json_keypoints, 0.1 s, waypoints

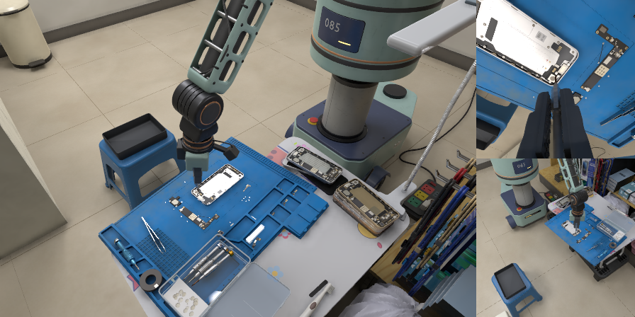R 700 58 482, 7 -6 -100, 61 79 0, 10. Camera 945 521 1083, -44 -55 -71, -77 63 -1
{"arm": {"points": [691.5, 65.1, 601.4, 691.1, 45.9, 482.0, 709.4, 69.4, 481.9]}}

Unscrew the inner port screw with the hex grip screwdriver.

{"arm": {"points": [697.6, 71.4, 601.9, 693.3, 55.9, 482.5, 711.5, 64.1, 482.5]}}
